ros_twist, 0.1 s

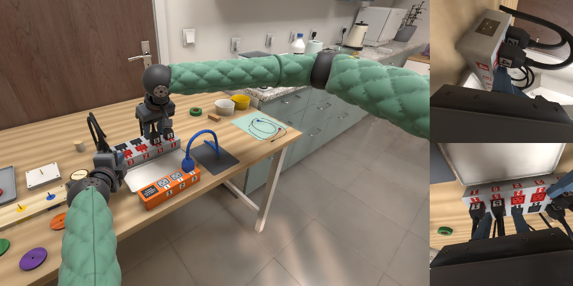R 736 -688 110, 26 -25 -93, 67 74 -1, 43. L 826 -601 62, 11 -97 -23, 3 -23 97, 0. Camera 510 -87 511, 2 -81 -59, -100 -6 4

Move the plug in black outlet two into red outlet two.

right_twist: {linear: {x: 0.049, y: 0.090, z: 0.064}, angular: {x: 0.02, y: 0.02, z: 1.25}}
right_gripper: {position: 0.043}
left_twist: {linear: {x: 0.000, y: 0.000, z: 0.000}, angular: {x: 0.00, y: 0.00, z: 0.00}}
left_gripper: {position: 0.000}
